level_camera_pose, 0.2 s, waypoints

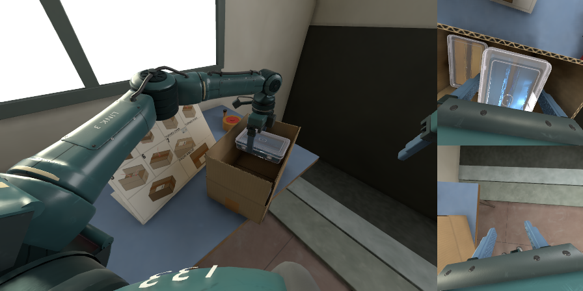R 443 234 240, 19 94 28, 82 0 -57, 60. L 137 348 458, 0 100 -1, 54 1 84, 106. Base. Head 23 39. Camera 492, 0 63 78, 100 0 0
R611559310519594528582500443060 L534587364500600499554501584106 B500500500 E500500

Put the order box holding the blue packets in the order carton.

L534598364500600500554500584100 E499500
